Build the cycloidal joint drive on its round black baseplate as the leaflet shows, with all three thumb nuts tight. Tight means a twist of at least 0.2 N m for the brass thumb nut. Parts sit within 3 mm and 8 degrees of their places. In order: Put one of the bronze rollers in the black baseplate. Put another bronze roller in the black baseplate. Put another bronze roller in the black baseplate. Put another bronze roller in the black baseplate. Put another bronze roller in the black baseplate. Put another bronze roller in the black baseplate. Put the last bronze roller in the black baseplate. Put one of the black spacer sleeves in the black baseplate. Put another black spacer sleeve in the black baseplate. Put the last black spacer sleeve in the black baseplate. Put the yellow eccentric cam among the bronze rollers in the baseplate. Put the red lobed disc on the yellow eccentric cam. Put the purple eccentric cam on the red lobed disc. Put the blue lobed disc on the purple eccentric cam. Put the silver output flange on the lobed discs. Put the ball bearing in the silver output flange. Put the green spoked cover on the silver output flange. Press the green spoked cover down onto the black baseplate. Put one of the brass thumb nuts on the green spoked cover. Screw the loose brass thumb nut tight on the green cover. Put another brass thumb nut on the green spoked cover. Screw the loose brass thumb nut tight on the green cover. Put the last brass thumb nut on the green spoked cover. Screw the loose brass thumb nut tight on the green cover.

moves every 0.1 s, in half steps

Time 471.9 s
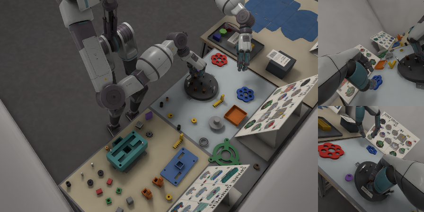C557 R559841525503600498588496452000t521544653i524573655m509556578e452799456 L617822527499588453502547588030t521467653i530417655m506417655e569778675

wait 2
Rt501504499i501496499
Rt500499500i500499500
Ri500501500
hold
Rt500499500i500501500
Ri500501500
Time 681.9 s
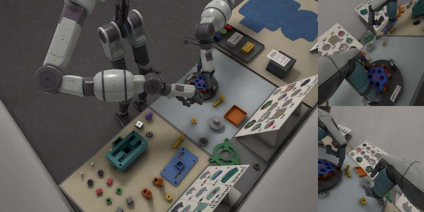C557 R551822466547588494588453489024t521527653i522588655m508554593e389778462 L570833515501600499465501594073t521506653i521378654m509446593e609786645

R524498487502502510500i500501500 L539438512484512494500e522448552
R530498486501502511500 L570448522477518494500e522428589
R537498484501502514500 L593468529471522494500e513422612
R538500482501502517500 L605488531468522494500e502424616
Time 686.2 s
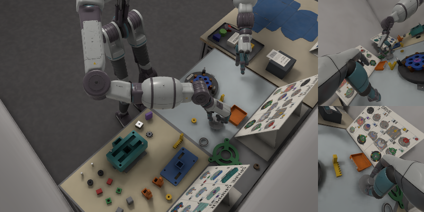C557 R582840453500600500598500480021t522530653i523587655m509554593e442774453 L617822526499587450501550587073t521506653i521378654m509446593e617742678

Rt500503500i501496500
Rt500503500i500496500
Rt500499500i500499500
Rt500503499i500495499m500500498
Rt500507498i501492498m500499496
R500492500t500508498i501492498
R500480500i501492498m500500496
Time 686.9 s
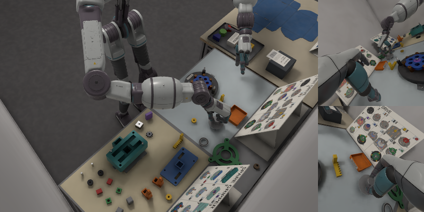C557 R582840453500600500598500480012t522534652i523580654m509554590e442774453 L617822526499587450501550587073t521506653i521378654m509446593e617742678

R500462500t501508499m500500496
R499448502m500500496
R498436512500504500500i501492498m500500496
R494428529502508501500e497472487
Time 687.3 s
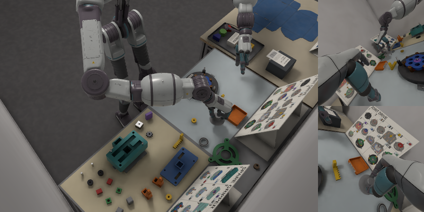C557 R581830454500600500598500478012t521535653i523580654m509554584e441770452 L617822526499587450501550587073t521506653i521378654m509446593e617742678

R489430553502510501500m500500496
R481442578499512502500
R477462596499512502500m500501497
R475476602500512500500
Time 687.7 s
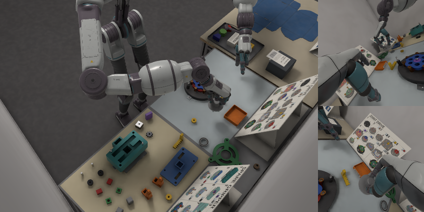C557 R579819466500600500596500471012t521535653i523580654m509554581e440768451 L617822526499587450501550587073t521506653i521378654m509446593e617742678

R475490604502512501500e508518509
R474498606502514501500e517520511
R477500606499512502500e522524514
R475502607499512502500e530530517
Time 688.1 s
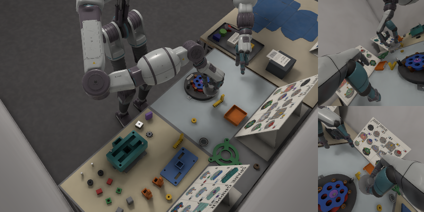C557 R573816490501600500592499462012t521535653i523580654m509555579e442773453 L617822526499587450501550587073t521506653i521378654m509446593e617742678

R476506603500512503500e533532520
R478512594502512501500e533534523
R481522575500510500500e528534523
R485534555499508502500e519534521
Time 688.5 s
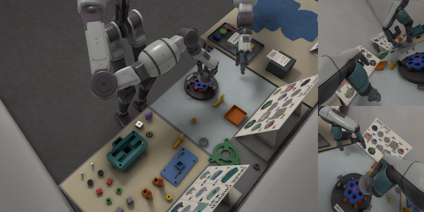C557 R568819509501600500589499454012t521535653i523580654m509555579e448780457 L617822526499587450501550587073t521506653i521378654m509446593e617742678

R491538532e510526516
R498534514502502501500
R500524503
R500510500
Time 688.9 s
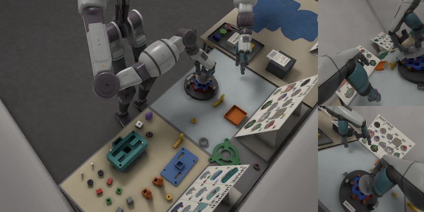C557 R567825513500600500588500452012t521535653i523580654m509555579e449785460 L617822526499587450501550587073t521506653i521378654m509446593e617742678

hold
hold
hold
R500502500500506500500
